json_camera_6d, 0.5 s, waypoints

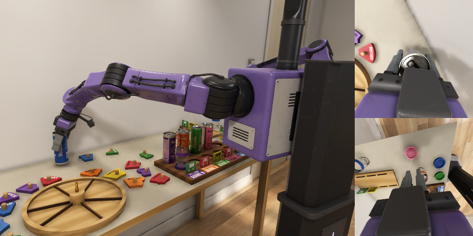R 400 -44 1425, -3 97 25, 69 20 -69, 15. L -485 110 1044, -41 89 21, -3 -25 97, 57. Base. Camera 466, 4 -97 -25
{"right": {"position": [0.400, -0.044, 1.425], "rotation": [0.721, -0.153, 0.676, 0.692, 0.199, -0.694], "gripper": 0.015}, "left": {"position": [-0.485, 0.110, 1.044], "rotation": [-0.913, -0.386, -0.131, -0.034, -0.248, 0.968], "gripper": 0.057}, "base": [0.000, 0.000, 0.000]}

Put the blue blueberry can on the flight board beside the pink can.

{"right": {"position": [0.401, -0.044, 1.424], "rotation": [0.721, -0.153, 0.676, 0.692, 0.200, -0.693], "gripper": 0.015}, "left": {"position": [-0.451, 0.015, 1.031], "rotation": [-0.913, -0.394, -0.103, -0.001, -0.249, 0.969], "gripper": 0.051}, "base": [0.000, 0.000, 0.000]}
